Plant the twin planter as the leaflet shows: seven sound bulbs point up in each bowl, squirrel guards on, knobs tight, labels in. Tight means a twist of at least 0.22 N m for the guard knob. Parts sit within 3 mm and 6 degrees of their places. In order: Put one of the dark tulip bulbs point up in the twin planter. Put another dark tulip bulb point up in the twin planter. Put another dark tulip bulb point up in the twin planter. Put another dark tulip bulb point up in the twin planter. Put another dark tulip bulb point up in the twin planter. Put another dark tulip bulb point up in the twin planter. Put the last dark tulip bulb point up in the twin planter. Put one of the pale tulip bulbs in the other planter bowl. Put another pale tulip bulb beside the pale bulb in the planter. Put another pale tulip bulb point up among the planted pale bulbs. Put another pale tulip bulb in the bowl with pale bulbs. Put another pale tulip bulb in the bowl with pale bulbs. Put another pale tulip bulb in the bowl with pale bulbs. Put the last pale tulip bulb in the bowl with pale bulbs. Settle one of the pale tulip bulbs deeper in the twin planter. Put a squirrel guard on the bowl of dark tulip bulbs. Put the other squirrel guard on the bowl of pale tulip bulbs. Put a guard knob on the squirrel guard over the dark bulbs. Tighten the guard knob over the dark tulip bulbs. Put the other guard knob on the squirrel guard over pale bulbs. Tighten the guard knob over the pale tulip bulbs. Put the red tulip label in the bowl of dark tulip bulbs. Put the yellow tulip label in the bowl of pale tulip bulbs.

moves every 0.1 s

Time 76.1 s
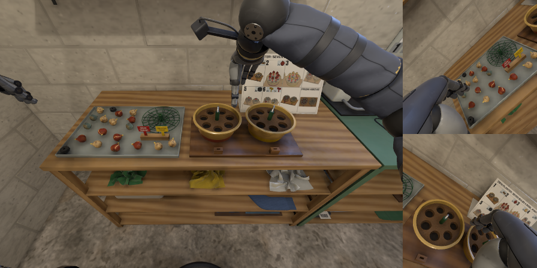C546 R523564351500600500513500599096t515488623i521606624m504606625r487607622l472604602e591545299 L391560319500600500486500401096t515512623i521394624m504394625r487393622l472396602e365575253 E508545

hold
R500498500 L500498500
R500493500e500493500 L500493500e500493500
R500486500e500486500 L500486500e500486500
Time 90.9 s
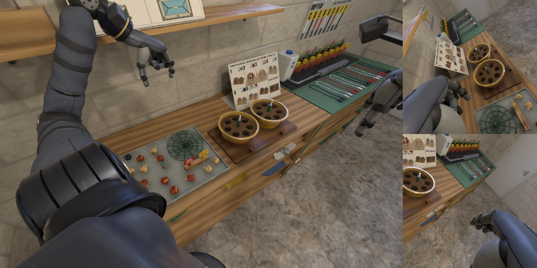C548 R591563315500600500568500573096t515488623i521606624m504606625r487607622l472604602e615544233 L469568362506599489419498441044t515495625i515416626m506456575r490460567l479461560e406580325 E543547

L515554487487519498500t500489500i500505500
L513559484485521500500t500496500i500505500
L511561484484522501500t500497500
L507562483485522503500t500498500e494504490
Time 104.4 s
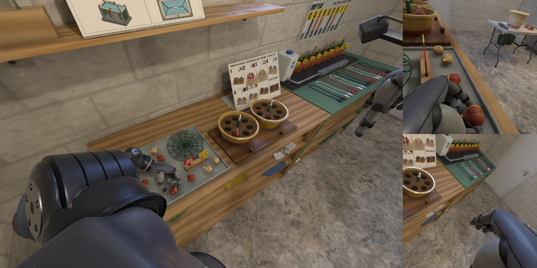C548 R591563315500600500568500573096t515488623i521606624m504606625r487607622l472604602e615544233 L470672322533569435411500454020t515478625i515430626m506457574r490460565l478461560e401612278 E543547

Lt501494499i501507498m500500498r500500499l501500498
Lt501489498i502511497m500500497r500500497
Lt501488497m500500497l501500497
Lt501487497i501512497m500500497r500500497
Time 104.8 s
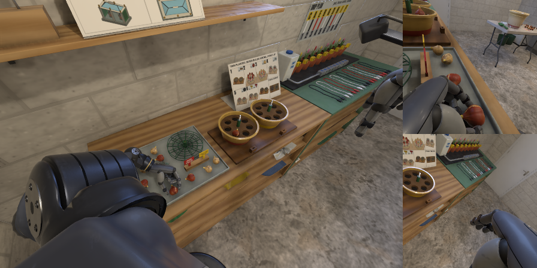C548 R591563315500600500568500573096t515488623i521606624m504606625r487607622l472604602e615544233 L470672322533569435411500454019t515478624i516432625m507457571r490460563l479461558e401612278 E543547

Lm500500497r500500497l501500497
L501493500m500500497
L501481501m500500497r500499497l500500498
L505470505503499502500m500500497r500499497l500500498
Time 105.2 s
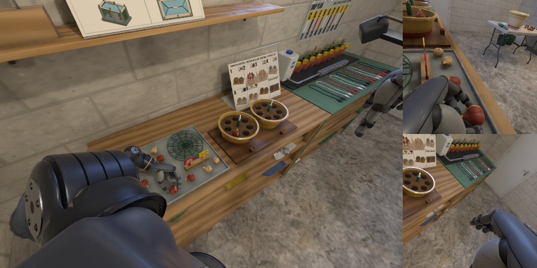C548 R591563315500600500568500573096t515488623i521606624m504606625r487607622l472604602e615544233 L470668322533569435411500454019t515478624i515432625m507457568r490460560l479461555e400610277 E543547

L513464513507497506500
L524464523510497509500m500500497r500499498l500499498
L535468532511496510500
L543473539511495510500
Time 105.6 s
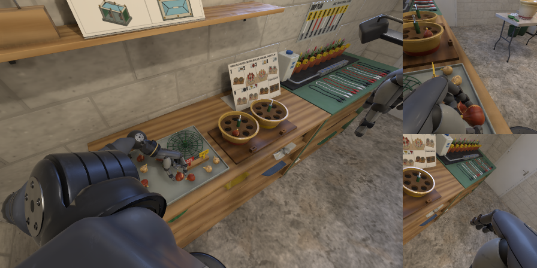C548 R591563315500600500568500573096t515488623i521606624m504606625r487607622l472604602e616544233 L480654332527580446413495450019t515478624i515432625m507457564r490459557l478460552e397605285 E543547

L547477541511494510500m500499499r500499499l500499499
L547481540511494510500
L546484538511494510500
L545486537511494510500
